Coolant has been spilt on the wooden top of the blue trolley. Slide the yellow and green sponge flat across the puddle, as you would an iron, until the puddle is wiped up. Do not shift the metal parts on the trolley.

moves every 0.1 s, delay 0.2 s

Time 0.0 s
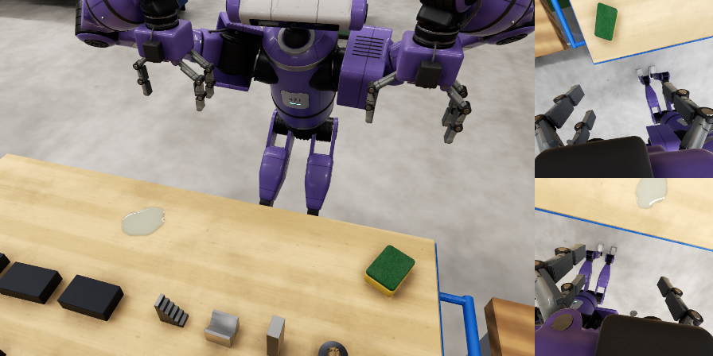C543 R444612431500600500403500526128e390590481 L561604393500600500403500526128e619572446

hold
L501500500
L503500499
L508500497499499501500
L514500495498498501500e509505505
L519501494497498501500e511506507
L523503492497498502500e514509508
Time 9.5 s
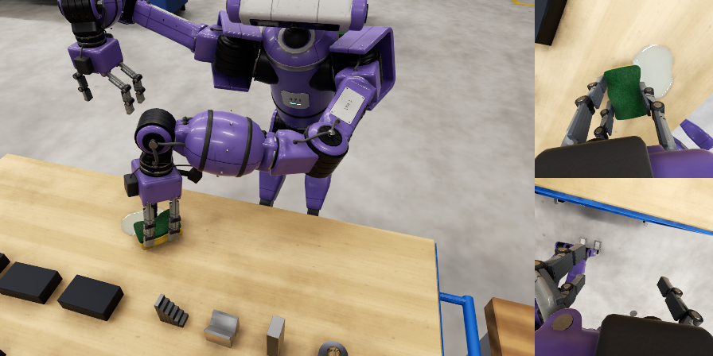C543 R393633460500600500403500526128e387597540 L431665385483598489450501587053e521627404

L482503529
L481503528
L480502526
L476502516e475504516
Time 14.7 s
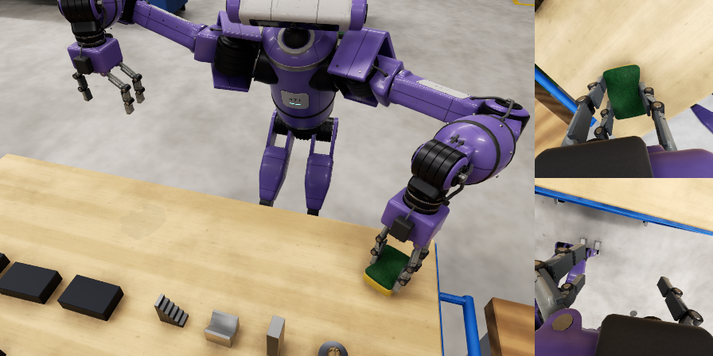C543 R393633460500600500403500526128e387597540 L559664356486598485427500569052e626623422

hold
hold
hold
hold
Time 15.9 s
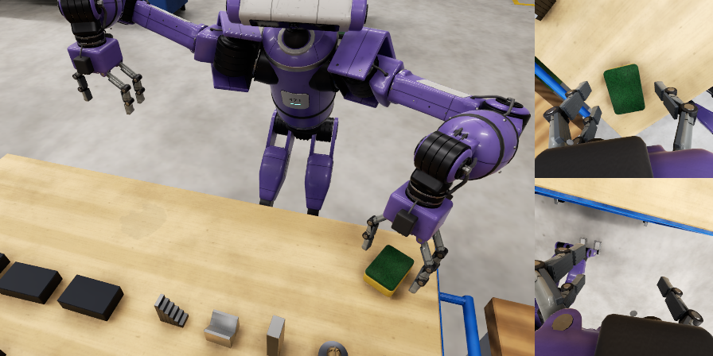C543 R393633460500600500403500526128e387597540 L559656356486598485427500569109e624620421

L500467500e487500489
L500480500e489506490
L500495499e497503497
hold
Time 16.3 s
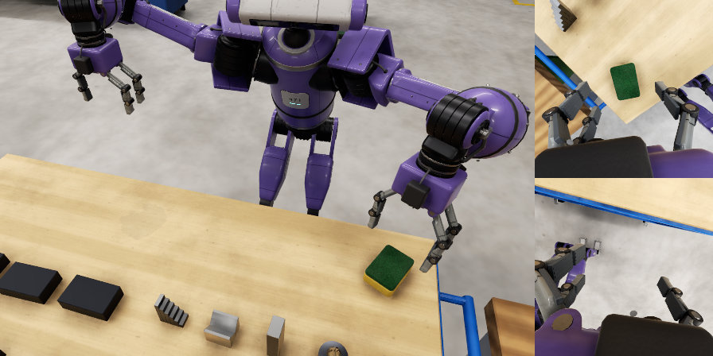C543 R393633460500600500403500526128e387596540 L559640356486598485427500569109e620619417

hold
hold
hold
hold
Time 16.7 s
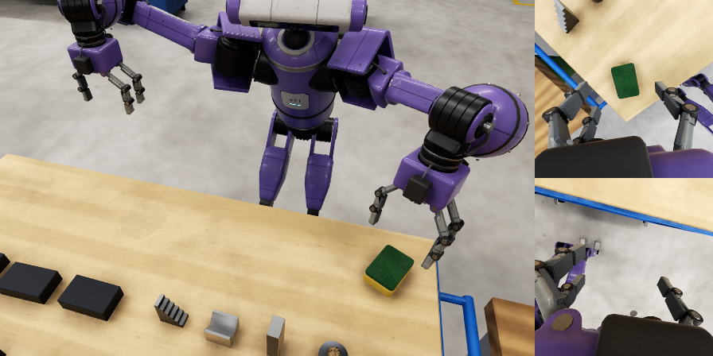C543 R393633460500600500403500526128e387598540 L559639356486598485427500569109e620619417

hold
hold
hold
hold
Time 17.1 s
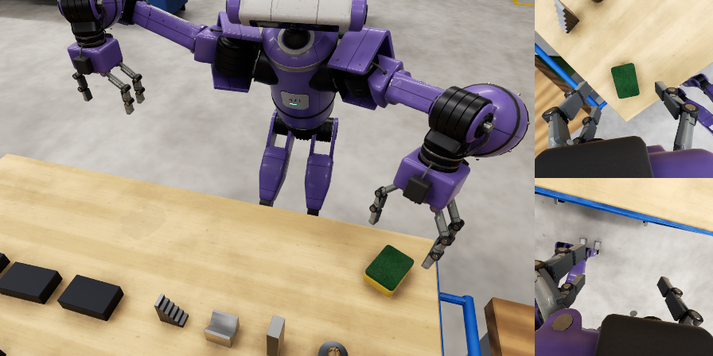C543 R393633460500600500403500526128e387598540 L559640356486598485427500569109e620619417

hold
hold
hold
hold
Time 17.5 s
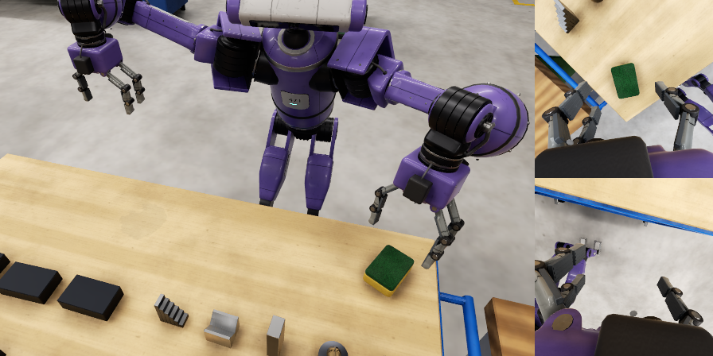C543 R393633460500600500403500526128e387598540 L559640356486598485427500569109e620619417

hold
hold
hold
hold
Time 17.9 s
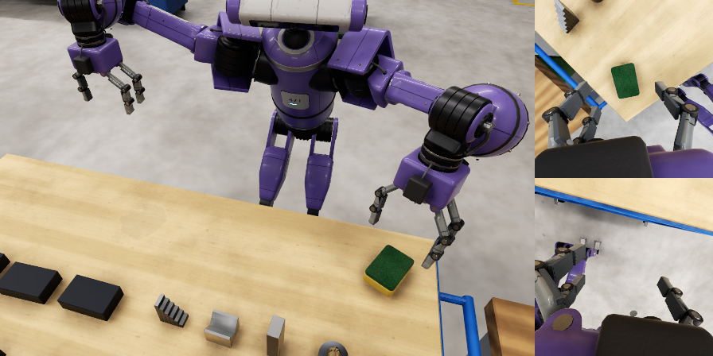C543 R393633460500600500403500526128e387598540 L559640356486598485427500569109e620619417

done
